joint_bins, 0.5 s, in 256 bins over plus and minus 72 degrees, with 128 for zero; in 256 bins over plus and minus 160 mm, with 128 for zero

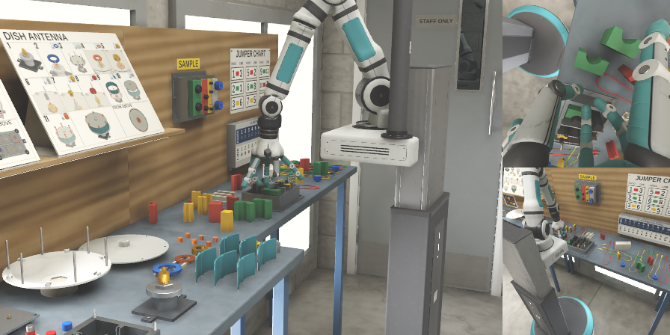R joints -30 18 139 -5 20 63, 366 170 106, 5 0 -100, 88 -47 5, 26, tips 0 -21 147, 110 -36 132, 12 17 147, -12 17 147, -112 -36 129. Torso joints 778. Base. Camera -515 1938 540, 46 -87 -19, -88 -47 0

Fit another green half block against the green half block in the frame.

121 132 123 135 132 209 42 128 128 128 129 128 127 128 128 128 128 128 128 128 128 128 128 128 128 128
